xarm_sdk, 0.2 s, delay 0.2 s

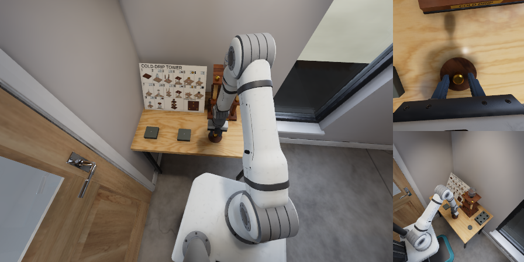R 470 182 37, 0 0 -100, 19 -98 0, 41. Camera -10 169 844, 50 14 -86, 27 -96 0
arm.set_servo_cartesian([470.4, 182.4, 36.8, -179.9, -0.1, 11.0])
arm.set_gripper_position(319)

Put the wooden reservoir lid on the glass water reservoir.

arm.set_servo_cartesian([469.8, 182.4, 29.0, -179.8, -0.1, 11.0])
arm.set_gripper_position(149)
